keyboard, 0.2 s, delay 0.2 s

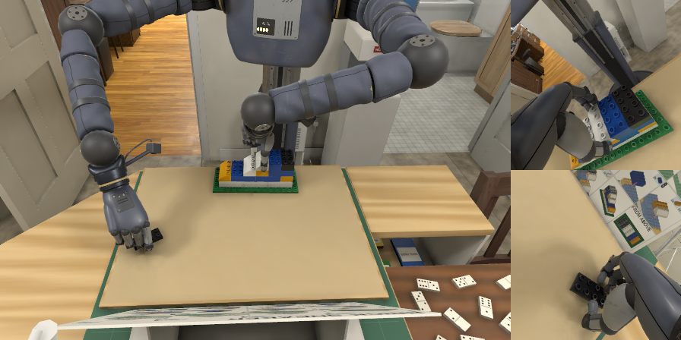R -240 602 462, 0 100 0, 54 0 -84, 19, tips 17 23 106, 17 70 107, 6 43 74, -10 40 66, -21 39 59. L 29 525 668, 1 100 0, 0 0 -100, 57, tips 16 -11 124, 24 -83 125, 6 -83 124, -10 -42 56, -22 -41 51. Base. Camera 618, 1 65 76, 100 -2 0

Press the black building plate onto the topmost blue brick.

R> x7 thumb 0 5 0 index 0 -5 0 L> r2 x15 thumb -3 31 10 index 2 -16 3 middle 1 -15 4
